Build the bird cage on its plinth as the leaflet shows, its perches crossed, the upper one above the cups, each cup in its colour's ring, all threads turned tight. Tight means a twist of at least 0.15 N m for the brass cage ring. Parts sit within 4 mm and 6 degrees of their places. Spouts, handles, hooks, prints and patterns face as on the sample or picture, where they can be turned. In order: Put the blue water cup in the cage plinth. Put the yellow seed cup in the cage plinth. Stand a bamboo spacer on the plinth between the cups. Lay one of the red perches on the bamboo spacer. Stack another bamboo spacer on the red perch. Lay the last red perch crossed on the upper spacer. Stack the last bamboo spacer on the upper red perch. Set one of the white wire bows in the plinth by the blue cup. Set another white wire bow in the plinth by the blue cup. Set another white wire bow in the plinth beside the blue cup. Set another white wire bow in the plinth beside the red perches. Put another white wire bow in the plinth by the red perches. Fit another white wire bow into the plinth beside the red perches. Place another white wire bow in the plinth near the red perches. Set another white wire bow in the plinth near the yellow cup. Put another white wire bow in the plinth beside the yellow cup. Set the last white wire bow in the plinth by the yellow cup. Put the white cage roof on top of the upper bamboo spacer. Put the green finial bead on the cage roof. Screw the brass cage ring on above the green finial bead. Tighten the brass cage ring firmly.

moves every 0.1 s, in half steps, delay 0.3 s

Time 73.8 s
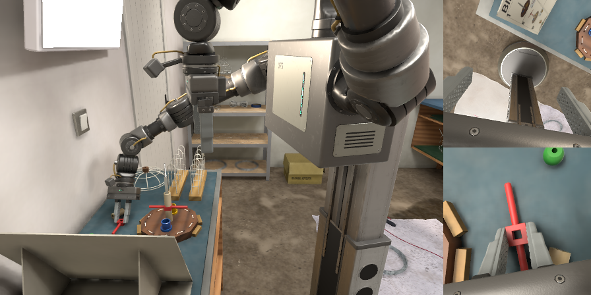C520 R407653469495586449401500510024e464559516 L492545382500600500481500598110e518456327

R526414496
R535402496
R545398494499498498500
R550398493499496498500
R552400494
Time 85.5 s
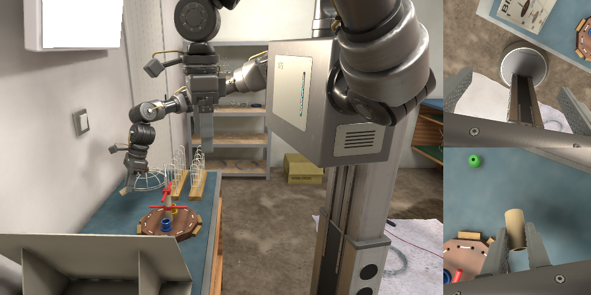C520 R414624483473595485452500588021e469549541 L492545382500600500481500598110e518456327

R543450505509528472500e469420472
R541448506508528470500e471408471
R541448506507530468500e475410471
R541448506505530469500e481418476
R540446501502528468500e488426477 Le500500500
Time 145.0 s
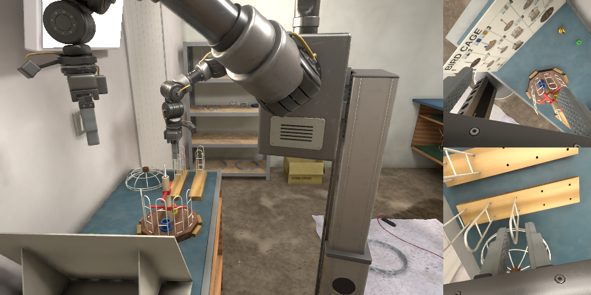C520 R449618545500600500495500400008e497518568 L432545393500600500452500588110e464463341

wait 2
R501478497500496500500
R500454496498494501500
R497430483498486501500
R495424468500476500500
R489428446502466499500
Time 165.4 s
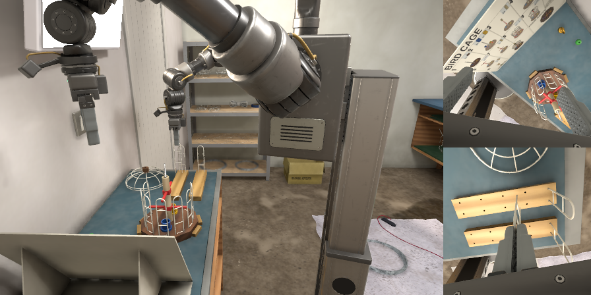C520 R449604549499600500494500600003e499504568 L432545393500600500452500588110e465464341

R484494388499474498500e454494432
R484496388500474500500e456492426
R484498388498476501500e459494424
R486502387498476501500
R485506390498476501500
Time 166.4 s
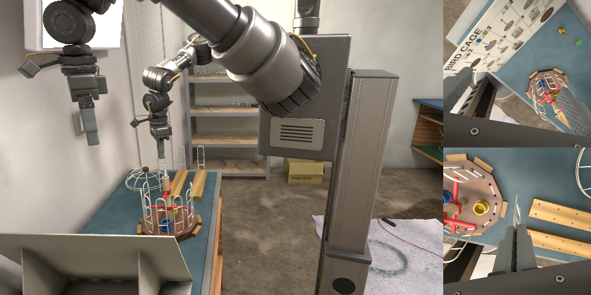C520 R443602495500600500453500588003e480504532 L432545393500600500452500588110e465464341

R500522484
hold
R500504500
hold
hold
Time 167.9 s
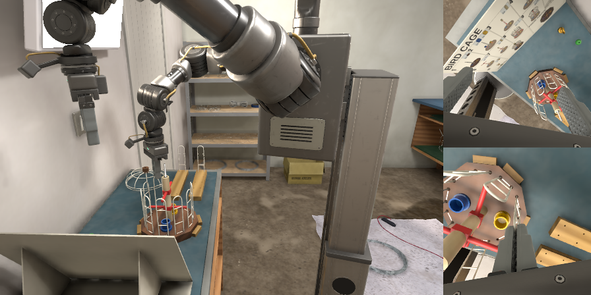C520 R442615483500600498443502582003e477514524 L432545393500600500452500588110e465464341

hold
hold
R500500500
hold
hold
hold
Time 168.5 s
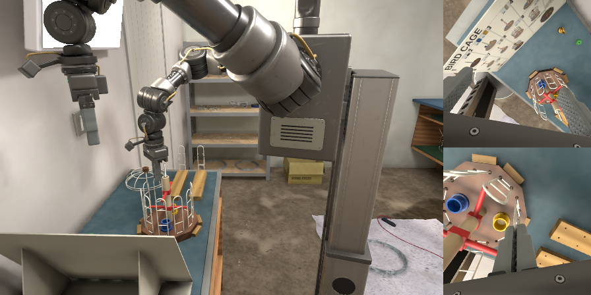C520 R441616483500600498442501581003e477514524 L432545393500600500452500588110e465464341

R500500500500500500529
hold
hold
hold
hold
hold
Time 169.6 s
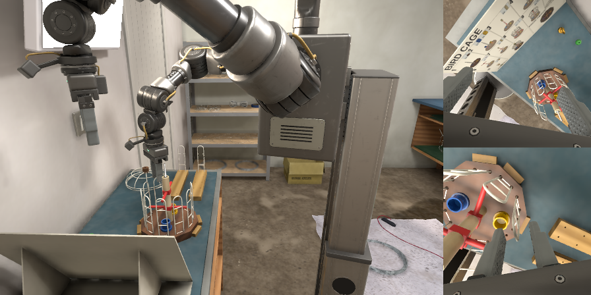C520 R442613484500600498442501582032e477512525 L432545393500600500452500588110e465464341

R539468596500524500500
R541480604502526499500
R543488607502526499500
R542492605502526499500
R539494605500524500500e555490588
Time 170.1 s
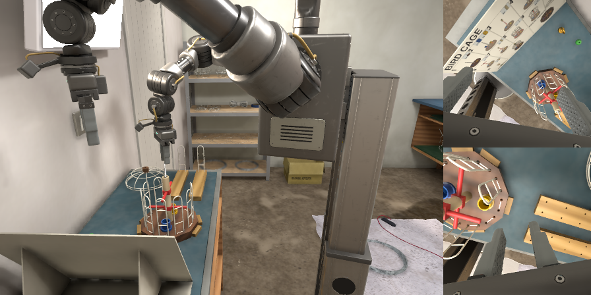C520 R449603503499600499458501591032e484504545 L432545393500600500452500588110e465464341

R540496606500526500500e557490580
R540496606502526499500
R541500608501526497500
R537500608502526499500
R539508607500526500500
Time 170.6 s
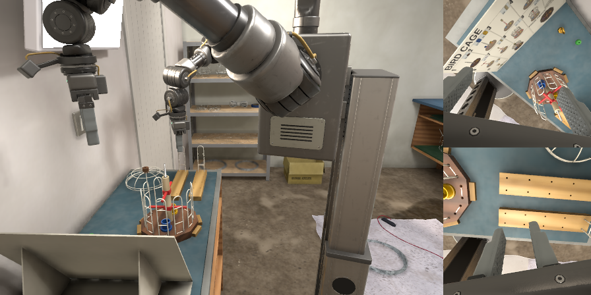C520 R459602529499600499478500598032e498502567 L432545393500600500452500588110e464464341

R539510607502524499500
R540518606502522499500e563508551
R538524603502516499500
R534538592500510500500
R527548577e547546535
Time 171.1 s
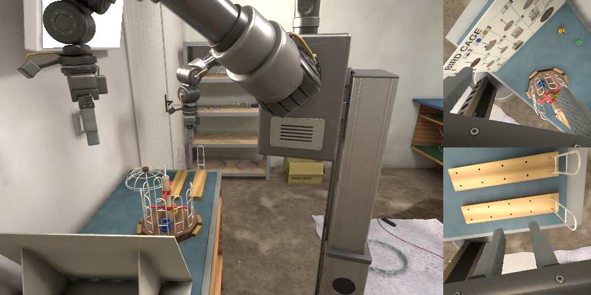C520 R468604555500600500499500600032e514504582 L432545393500600500452500588110e465464341

R519554551500502500500
R511550531
R504538511
R501522502
R499508498
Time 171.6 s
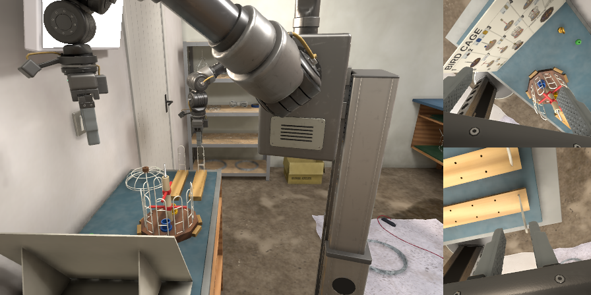C520 R474615572500600500504500600032e523513589 L432545393500600500452500588110e465464341

hold
hold
hold
R500500500500500500468
hold
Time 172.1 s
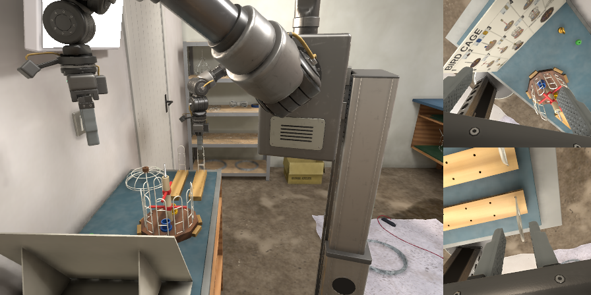C520 R475618572500600500504500600032e523514589 L432545393500600500452500588110e464464341

hold
hold
hold
hold
hold
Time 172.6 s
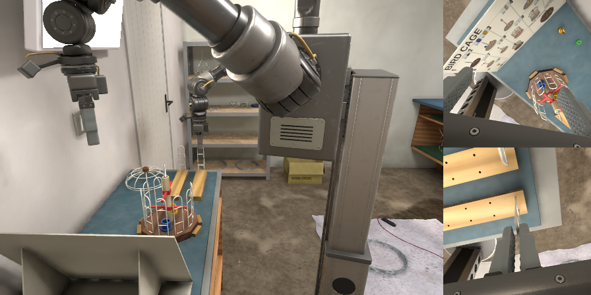C520 R475618572500600500504500600003e523514589 L432545393500600500452500588110e464464341

hold
R501480497500502500500
R499458491500504500500
R498436473500510500500
R496432451500514500500
R495440426500520500500
R493454404500526500500
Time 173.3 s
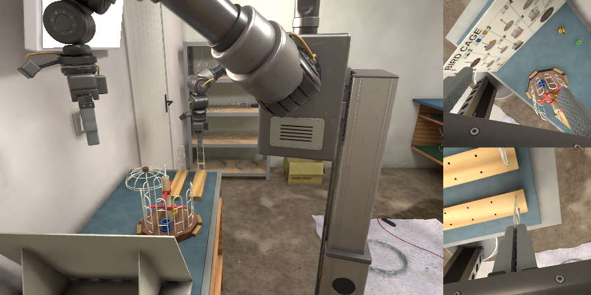C520 R474613571500600500506500600003e524511590 L432545393500600500452500588110e464464341

R492470390500528500500e448482464
R492480386499528498500
R491486384499528498500
R491490384499530498500
R490494387500528500500
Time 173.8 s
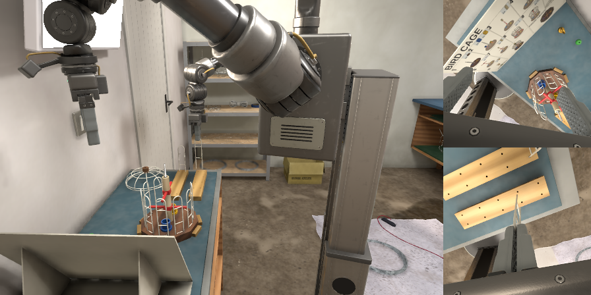C520 R473601551499600501525500597003e515505583 L432545393500600500452500588110e465464341

R489498385500528500500e429500433
R489498385500528500500e430498423
R488500383500528500500
R487504384498526501500e436496408
R485506385498520501500e439488402
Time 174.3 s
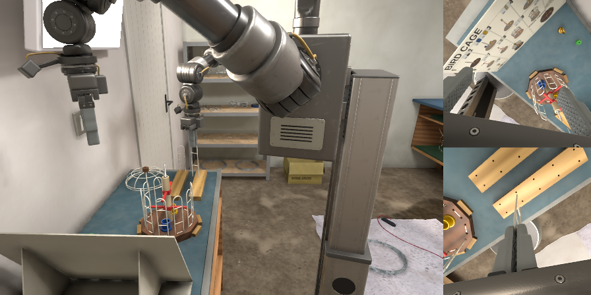C520 R471599522500600501547500588003e498505567 L432545393500600500452500588110e464463341

R485514390500514500500e444496398
R487524393
R490532410
R492538432498500501500
R493534462
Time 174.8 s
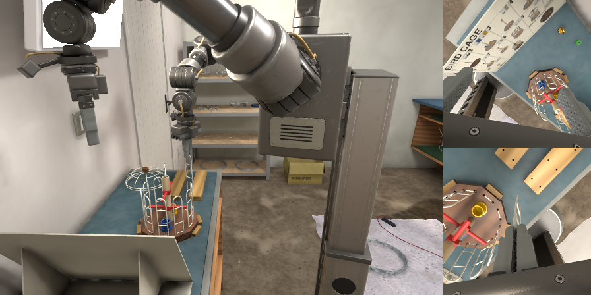C520 R468601495500600501562499578003e483505543 L432545393500600500452500588110e465464341

R497526483
R501512497
hold
hold
hold
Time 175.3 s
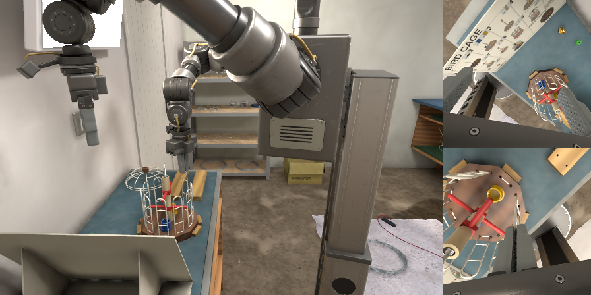C520 R466609482500600500562500578003e479512534 L432545393500600500452500588110e465464341

R500508500
R498516501499498503500
R500524500499496503500
R501526502499496503500
R501524502500496500500
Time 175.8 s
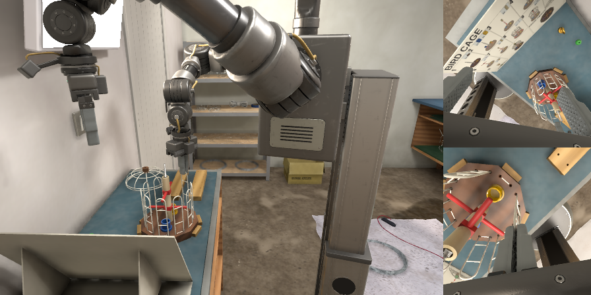C520 R466610482500600500562500578003e479513534 L432545393500600500452500588110e465464341

R501520502500496500500
R500514500500496500500
R500510500
hold
R500504500500498500500
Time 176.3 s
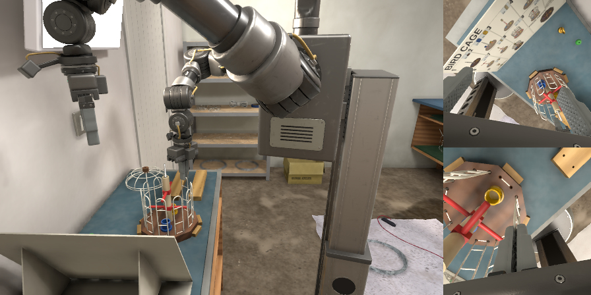C520 R466615482499600500559501580003e479517534 L432545393500600500452500588110e465464341

hold
hold
R500500500500500500500
hold
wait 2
R500500500500500500529
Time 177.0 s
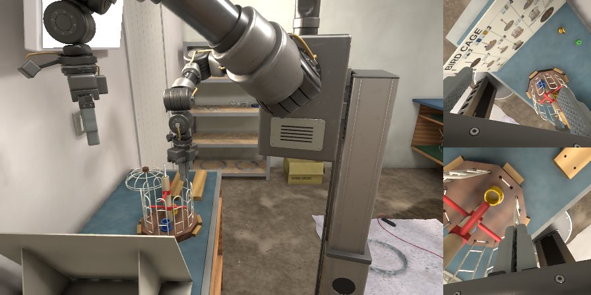C520 R466616482499600500559501581003e479517534 L432545393500600500452500588110e465464341

hold
hold
hold
hold
hold
hold
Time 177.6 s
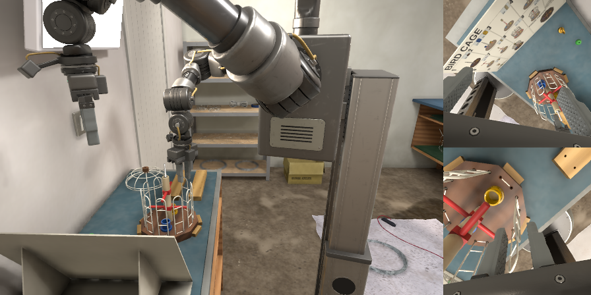C520 R466616482499600500559501581032e479517534 L432545393500600500452500588110e465464341

R500482504500498500500
R500464512
R498448532
R495444554500498500500
R490452581500492500500
R487466599500486500500
R486478609500482500500
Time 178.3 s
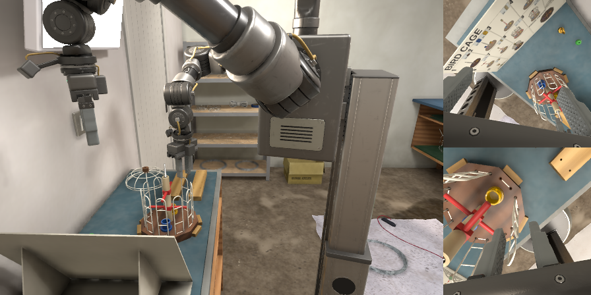C520 R466609486499600500558501581032e481510540 L432545393500600500452500588110e465464341

R485486611500478500500e546476577
R484492613500474500500
R483496611502474499500
R483498611502474499500
R481498609502474499500
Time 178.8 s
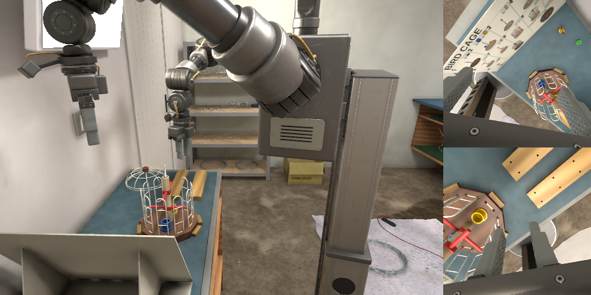C520 R462602510498600499546501589032e492504559 L432545393500600500452500588110e464464341

R481502612500474500500
R481504612500474500500
R481506612502474499500e528494527
R480508610502474499500e521496520
R478514607502476499500e517522520
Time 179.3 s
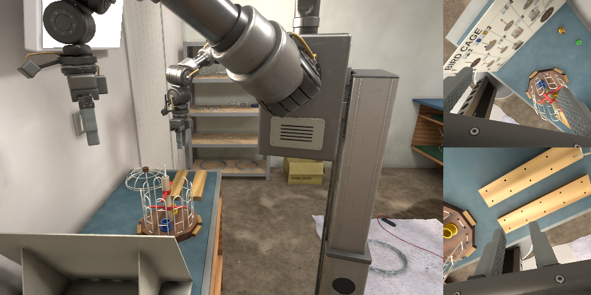C520 R458602538499600499526501597032e502503572 L432545393500600500452500588110e465464341

R480524603500480500500e514532520
R483540592500488500500e503544510
R486552578501492502500e501550506
R491556552e497550502
R495552526e495542499
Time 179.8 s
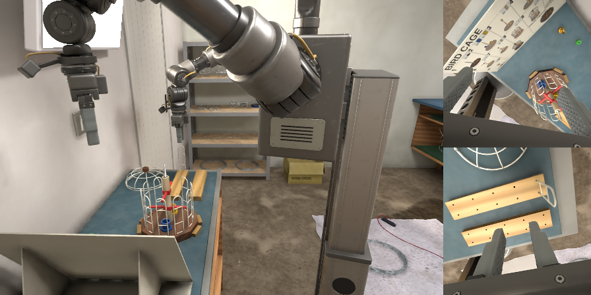C520 R452606564500600499506501600032e505508576 L432545393500600500452500588110e465464341

R496536509
R500526500
R499506498
hold
hold
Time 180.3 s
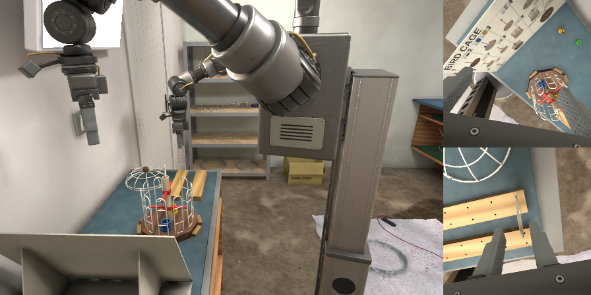C520 R451617573500600500504500600032e504517575 L432545393500600500452500588110e465464341

R500500500500500500468
hold
R500500500
hold
hold
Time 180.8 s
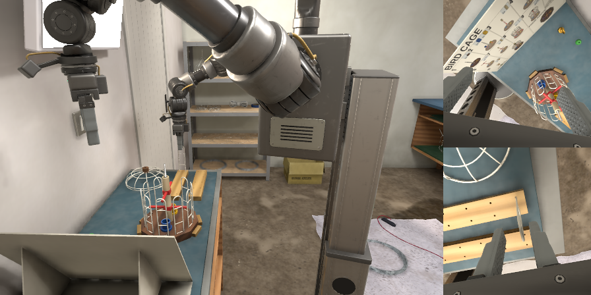C520 R451618573500600500504500600021e504517575 L432545393500600500452500588110e465464341

hold
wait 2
R501480497
R500458493
R500438477
R502434457
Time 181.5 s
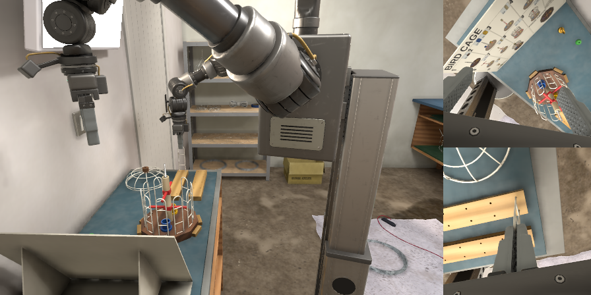C520 R451617573500600500504500600003e504517576 L432545393500600500452500588110e465464341

R502442429
R502458410
R500474395
R502484391
R503492389
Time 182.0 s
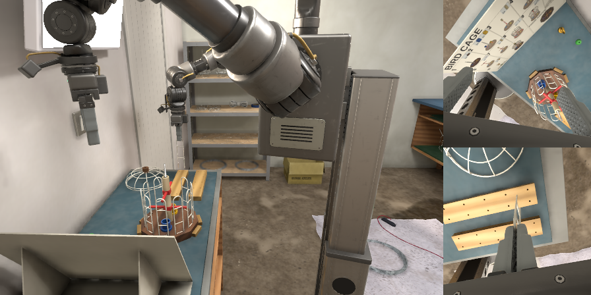C520 R451603561499600500504500600003e505508575 L432545393500600500452500588110e465464341

R505496387e464494459
R505496387
R505496387
R506498389
R505500387
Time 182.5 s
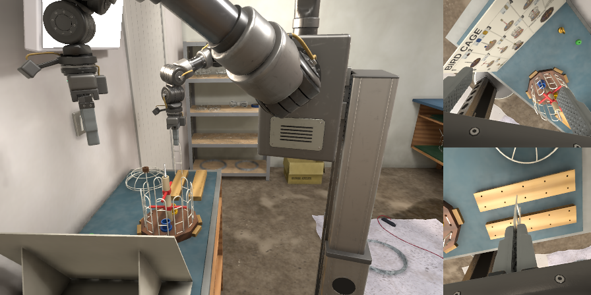C520 R452601534500600500504500600003e497506566 L432545393500600500452500588110e465464341

R506502389
R504504390
R505510392
R505518396
R503528416
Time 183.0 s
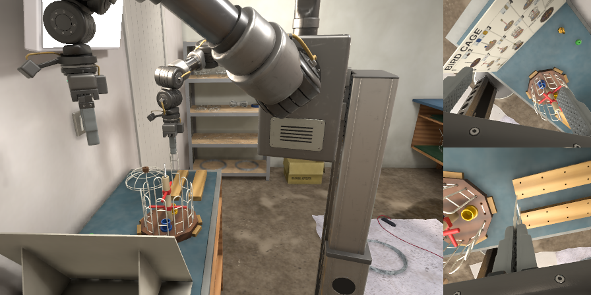C520 R453601506500600500504500600003e487508551 L432545393500600500452500588110e465464341

R501534436e478524448
R501532462e487520466
R501522483e493510481
Re499506494
R501504502
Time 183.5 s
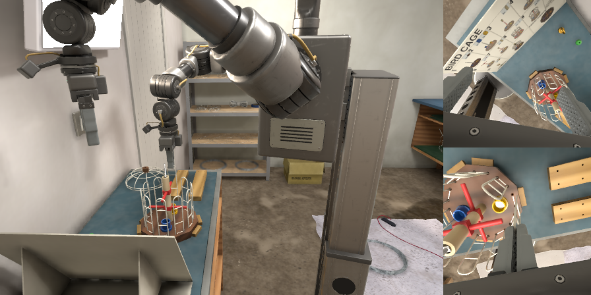C520 R454608487500600500504500600003e480514536 L432545393500600500452500588110e465464341

hold
hold
hold
R500508500498498501500
R500516500
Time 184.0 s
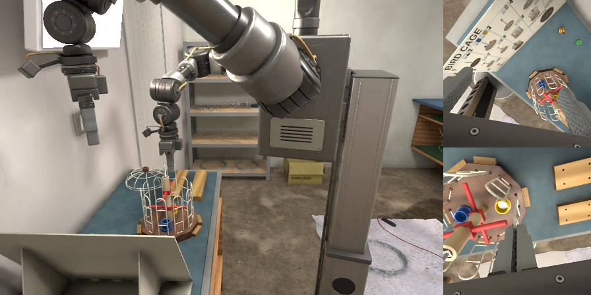C520 R454609487500600500504500600003e480514536 L432545393500600500452500588110e465464341

R501524502498496501500
R500526500498496501500
R500524500498496501500
R500520500500496500500
R500514500500496500500
R500510500
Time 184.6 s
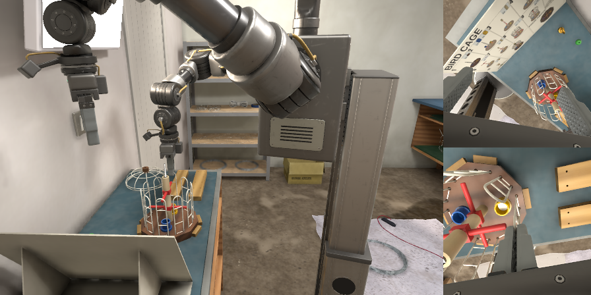C520 R454614487499600499501501600003e480518536 L432545393500600500452500588110e465464341

hold
R501504502500498500500
hold
hold
R500500500500500500500
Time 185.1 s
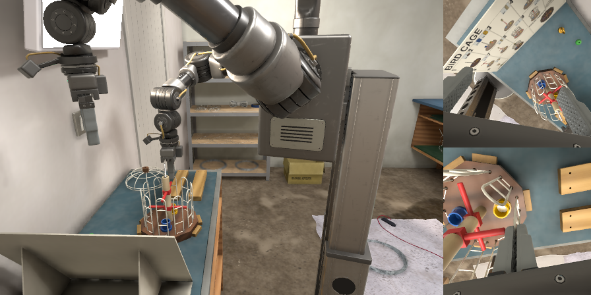C520 R454616487499600499500501600003e480520536 L432545393500600500452500588110e465464341

hold
hold
hold
R500500500500500500529
hold
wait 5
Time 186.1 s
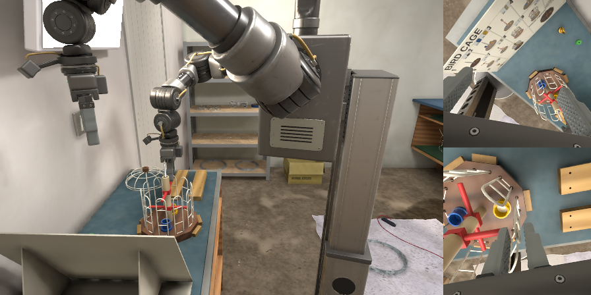C520 R454616487499600499500501600032e480520536 L432545393500600500452500588110e465464341

hold
R499482505500498500513
R494464513501496502500
R481450535500496507500
R468454556500496512500
R452470580500494516500
R443494592500492519500
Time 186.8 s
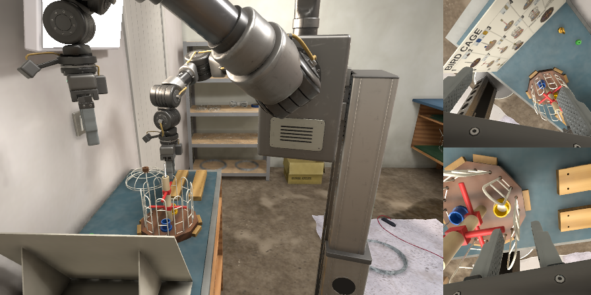C520 R453612488499600499498501600045e481515538 L432545393500600500452500588110e465464341

R439514600498490520500
R439526600499490522500
R439532600499492522500
R439534597499492522500
R439532597499492522500e529528545
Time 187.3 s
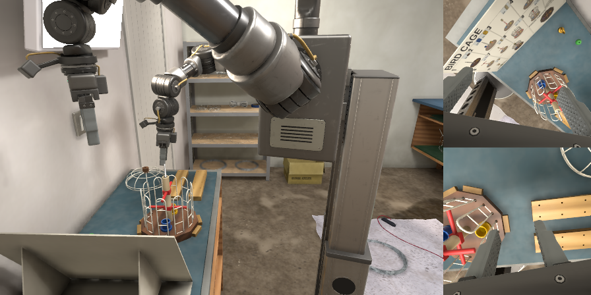C520 R440609509484599497492502600045e488514554 L432545393500600500452500588110e465464341

R438530595497490523500e529526541 Le500502500
R439530597497490523500e529528536
R436530599497490523500
R439534593497492523500
R441540589498492520500
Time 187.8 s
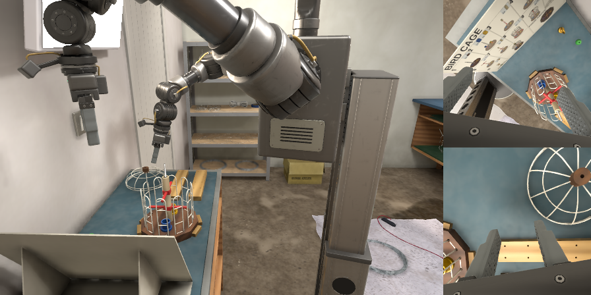C520 R425616532468594494484501599045e495521565 L432545393500600500452500588110e465464341

R451548574498494515500
R461550556497496511500
R477544532
R488530514
R497514502
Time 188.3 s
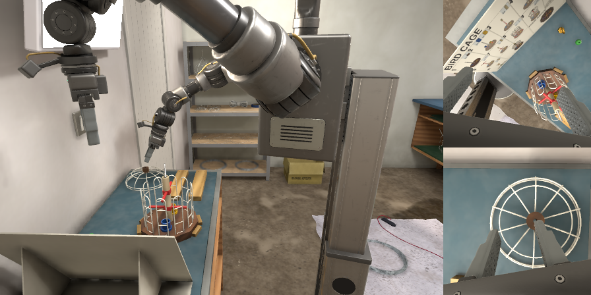C520 R411626554454588489478500597045e497533565 L432545393500600500452500588110e465464341

hold
hold
R500500500
hold
R500510500
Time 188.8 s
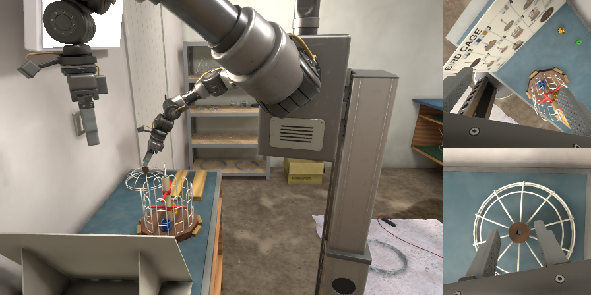C520 R409631557453587489477500597045e496537563 L432545393500600500452500588110e465464341

R500528500
R502538499
R502534499
R499520498
R500510500
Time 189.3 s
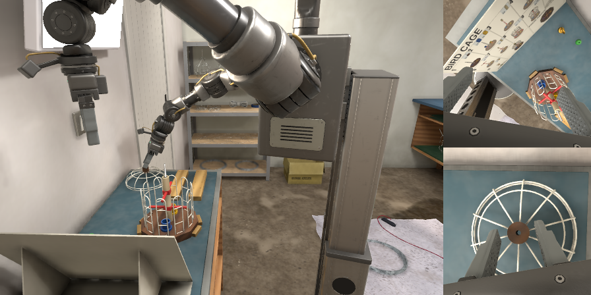C520 R409636557453588489477500597045e495541561 L432545393500600500452500588110e465464341

hold
hold
hold
R500500500500500500460
R500500500500500500460
R500500500500500500460
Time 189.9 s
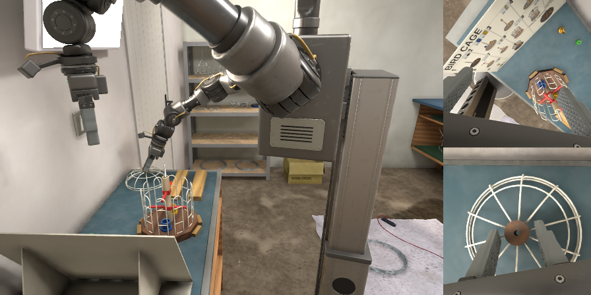C520 R409638557453587489477500597045e495543559 L432545393500600500452500588110e465464341

R500500500500500500460
hold
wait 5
R502480496
R504458488
R511434472
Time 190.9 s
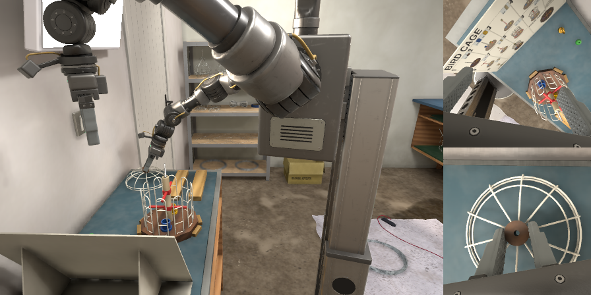C520 R409638557453587489477500597029e495543559 L432545393500600500452500588110e465464341

R521424453
R527418437499500503500
R535418426
R540424422e512440523
R539422421498500501500e505436513
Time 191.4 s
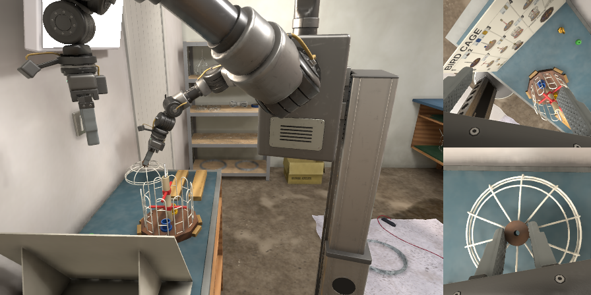C520 R412624549452587489477500597029e498530567 L432545393500600500452500588110e465464341

R539422425e504442511
R539420425e499446503
R540420427
R540418427500502500500
R542420426
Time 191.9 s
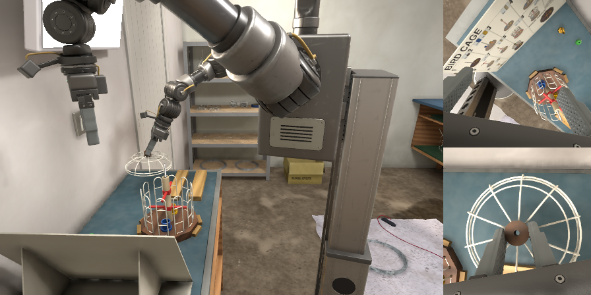C520 R422605531451587489478500597029e500516572 L432545393500600500452500588110e464464341

R541422424
R542426421
R540426420e480436458
R543432416e476436449
R543438412501500497500e473438439
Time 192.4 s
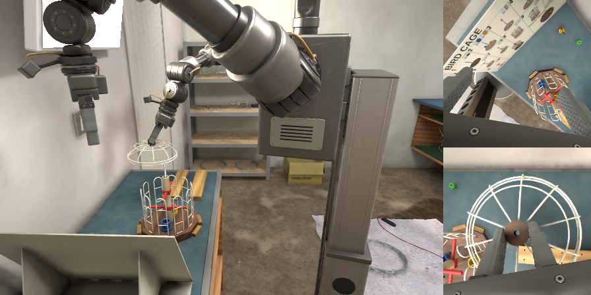C520 R432586513451586490479500598029e498503568 L432545393500600500452500588110e464464341

R544452406e469446430
R544466402501500497500
R544484399
R540502399499500498500
R536526404499500498500
